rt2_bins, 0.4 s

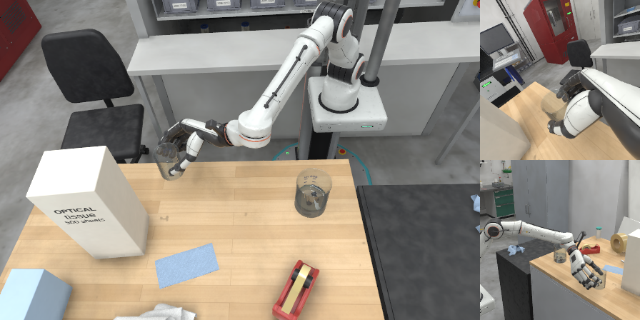R 562 -610 105, 41 -71 -57, -87 -50 0, 66, tips 21 23 176, 30 109 178, 5 111 178, -17 106 173, -38 124 156. Camera 1149 -327 846, -61 -7 -79, -3 100 -7

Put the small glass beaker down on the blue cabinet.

0 116 109 98 127 127 118 160 129 128 128 128 128 128 128 128 128 128 128 128 128 128 128
